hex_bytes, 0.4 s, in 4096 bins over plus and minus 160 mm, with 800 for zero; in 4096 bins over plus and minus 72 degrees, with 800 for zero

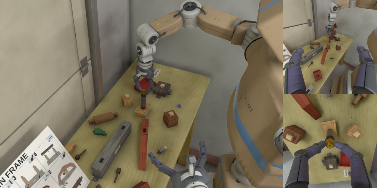R 36 891 1073, 0 100 0, -81 0 59, 18, tips 0 -17 146, 0 17 146. L 118 646 516, -17 22 96, 97 -12 20, 126, tips 0 75 146, 0 -74 147. Base. Camera 1035, 2 65 76, 100 -3 0

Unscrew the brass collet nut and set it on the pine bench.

8048037FE7FF800358FE98008BA77F80071172B800800800800800800000800800800800800800800800800
